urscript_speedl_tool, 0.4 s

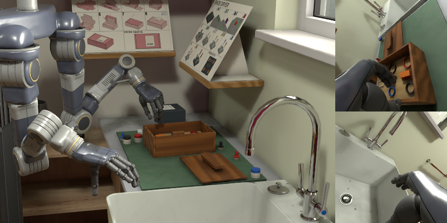R -132 566 1312, 34 94 -6, 93 -34 -14, 96, tips 15 -12 123, 21 106 124, 4 106 125, -13 107 122, -28 104 102. L -51 592 2052, 24 97 9, -63 9 77, 31, tips 15 -23 124, 23 -70 125, 7 -70 126, -10 -40 66, -22 -39 59. Base. Camera 1557, 0 27 96, 100 -1 0

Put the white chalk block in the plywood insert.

speedl(in_tool([0.000, 0.000, 0.000, 0.00, 0.00, 0.00]), a=5) # right
rq_move(0) # right
set_thumb([0.000, 0.000, 0.000]) # right
set_index([0.000, 0.000, 0.000]) # right
set_middle([0.000, 0.000, 0.000]) # right
set_ring([0.000, 0.000, 0.000]) # right
set_little([0.000, 0.000, 0.000]) # right
speedl(in_tool([-0.028, 0.102, 0.004, -0.21, -0.12, -0.65]), a=5) # left
rq_move(172) # left
set_thumb([0.000, 0.000, 0.000]) # left
set_index([0.000, 0.000, 0.000]) # left
set_middle([0.000, 0.000, 0.000]) # left
set_ring([0.000, 0.000, 0.000]) # left
set_little([0.000, 0.000, 0.000]) # left
set_base([0.000, 0.000, 0.000])
